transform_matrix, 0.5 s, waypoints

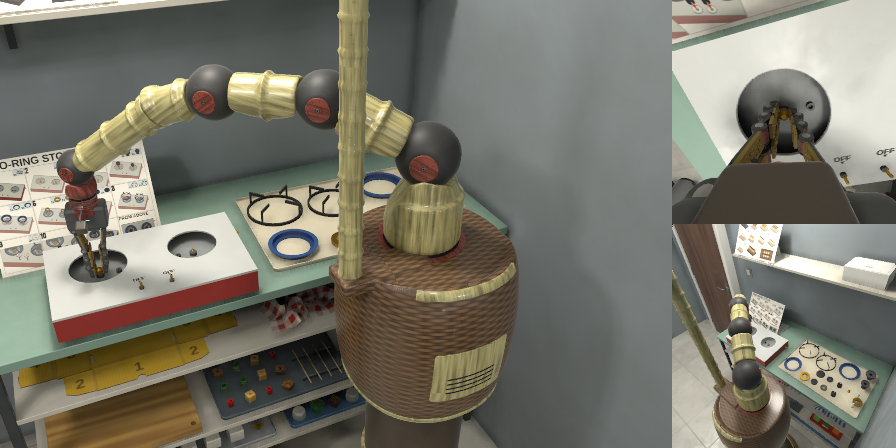R 515 635 78, 0 0 -100, -18 -98 0, 15. Base. Camera -943 639 1079, 76 -34 -55, -40 -92 1
matrix: 0.984 -0.176 -0.001 0.515 -0.176 -0.984 0.003 0.635 -0.002 -0.002 -1.000 0.078; gripper: 0.015
base: 0.000 0.000 0.000

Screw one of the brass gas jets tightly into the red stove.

matrix: 0.464 -0.886 -0.008 0.514 -0.886 -0.464 -0.002 0.634 -0.002 0.008 -1.000 0.078; gripper: 0.009
